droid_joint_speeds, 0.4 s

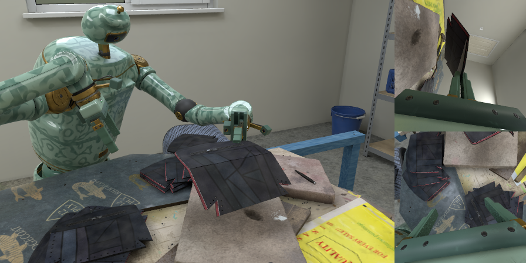R joints 36 91 21 142 -107 102 -9, 460 -299 215, 34 21 -92, 54 -84 1, 110. L joints 87 -11 -27 49 -105 60 6, 761 -162 194, 22 -97 -6, 1 -6 100, 4. Torso joints 35. Camera 985 -975 547, -36 86 -36, 92 38 -2

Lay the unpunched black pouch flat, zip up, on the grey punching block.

[0.00, 0.00, 0.00, 0.00, 0.00, 0.00, 0.00, 0.00, -0.03, 0.00, 0.00, -0.03, 0.02, 0.00, -0.07, 1.00, 0.000]
